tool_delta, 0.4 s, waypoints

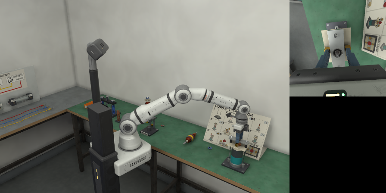R 577 895 1411, 0 100 0, 64 0 77, 45. Base. Camera 1899, -1 38 92, 100 3 0

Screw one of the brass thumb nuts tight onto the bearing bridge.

R503500496500500500509 B500500500
